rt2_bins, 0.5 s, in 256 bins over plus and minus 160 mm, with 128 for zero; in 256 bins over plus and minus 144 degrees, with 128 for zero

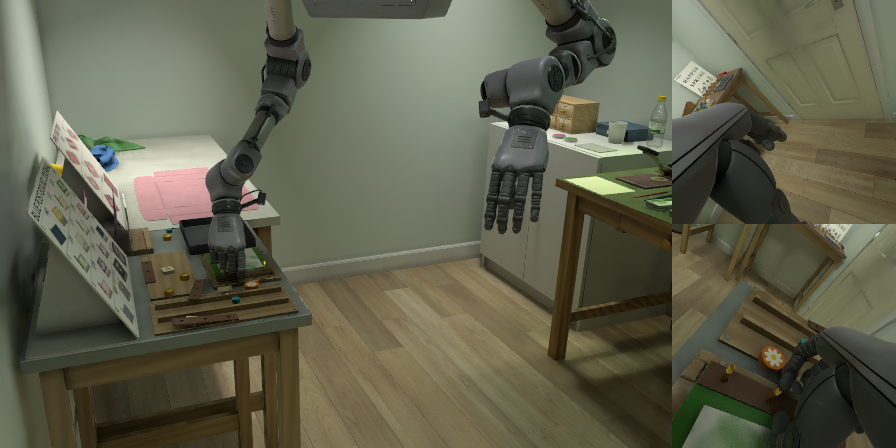R 133 -264 9, 0 0 -100, 82 57 0, 11, tips 15 26 109, 22 61 110, 5 45 63, -12 43 56, -28 40 51. L 217 314 266, 0 0 -100, -100 0 0, 96, tips 15 12 123, 26 -105 124, 5 -106 125, -16 -106 122, -40 -102 103. Base. Camera 1219 490 595, -85 -40 -33, -43 90 0

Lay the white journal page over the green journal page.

0 128 128 135 128 128 128 217 128 128 128 128 130 128 128 128 136 128 126 135 128 127 134 128 128 128 128 128 128 0 128 128 128 128 128 128 128 128 128 128 128 128 128 128 128 128 128 128
